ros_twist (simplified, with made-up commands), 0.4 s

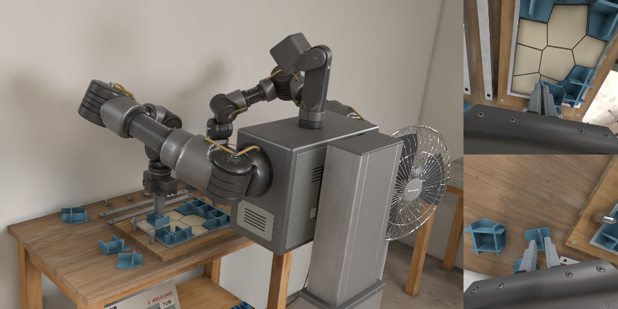R 568 -186 50, 0 0 -100, -58 81 0, 17. L 461 144 71, 0 0 -100, -100 0 0, 3. Base. Camera -739 1078 808, 66 -67 -33, -69 -72 8

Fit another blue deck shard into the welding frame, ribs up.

right_twist: {linear: {x: 0.002, y: 0.002, z: -0.035}, angular: {x: 0.00, y: 0.00, z: 0.00}}
right_gripper: {position: 0.017}
left_twist: {linear: {x: 0.003, y: -0.001, z: -0.022}, angular: {x: 0.00, y: 0.00, z: 0.00}}
left_gripper: {position: 0.000}
cmd_vel: {linear: {x: 0.000, y: 0.000}, angular: {z: 0.000}}
